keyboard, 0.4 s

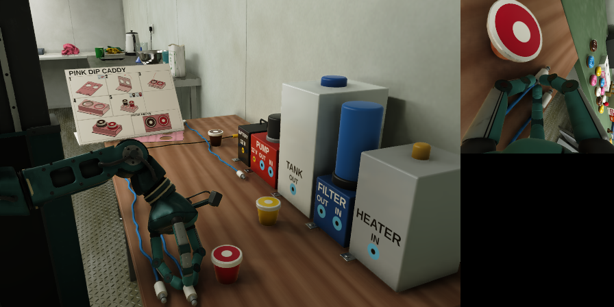R -81 430 532, 28 68 -68, -67 -37 -64, 9, tips 0 -12 153, 11 7 153, -11 6 153. Base. Camera 450, 0 35 94, 100 0 0

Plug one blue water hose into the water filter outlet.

> f1 x9 thumb 0 1 -1 index -2 -1 -1 middle 3 -2 -2
